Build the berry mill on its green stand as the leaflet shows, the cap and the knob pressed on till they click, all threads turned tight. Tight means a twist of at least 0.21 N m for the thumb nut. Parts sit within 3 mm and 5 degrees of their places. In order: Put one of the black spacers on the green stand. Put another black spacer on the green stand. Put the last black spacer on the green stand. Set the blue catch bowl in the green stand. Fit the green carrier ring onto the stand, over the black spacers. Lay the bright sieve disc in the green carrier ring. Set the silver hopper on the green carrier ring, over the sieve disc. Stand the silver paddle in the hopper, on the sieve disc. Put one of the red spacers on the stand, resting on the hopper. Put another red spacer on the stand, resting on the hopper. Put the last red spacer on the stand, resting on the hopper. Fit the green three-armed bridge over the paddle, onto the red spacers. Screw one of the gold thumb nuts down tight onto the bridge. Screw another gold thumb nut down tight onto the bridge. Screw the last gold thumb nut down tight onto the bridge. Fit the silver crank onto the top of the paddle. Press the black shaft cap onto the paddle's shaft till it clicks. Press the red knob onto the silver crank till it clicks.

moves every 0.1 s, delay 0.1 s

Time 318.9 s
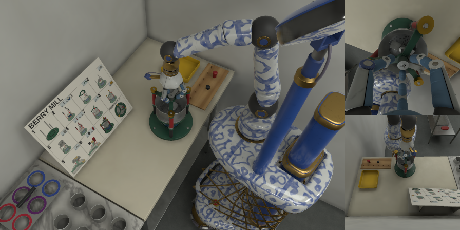C554 R500752457501600501555499584038t500473647i523513647m477514647e573655438

R521478523t500501500
R527483531500500500500
R532491535
R532504536
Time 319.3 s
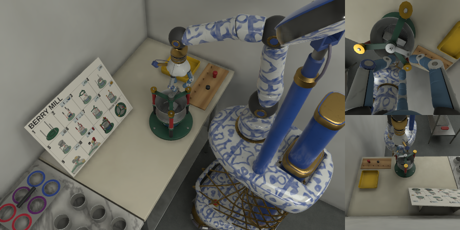C554 R510744468501600501555499584036t500474647i523513647m477513647e582654437

R532515535500501500500
R530523533
R529527532
R526530530
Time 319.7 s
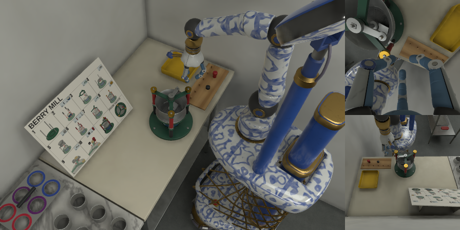C554 R524751482500600500556500583036t500474647i523513647m477513647e583654439

R525532529
R525535527
R524536526
R522538525
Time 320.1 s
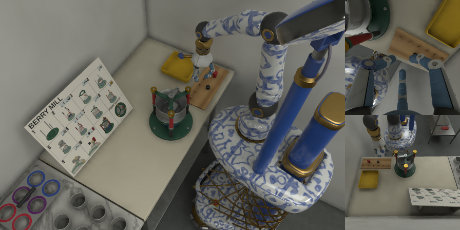C554 R535766494500600500556500583036t500474647i523513647m477513647e577655445

R520539523501501500500
R518538520
R514535517
R511528513
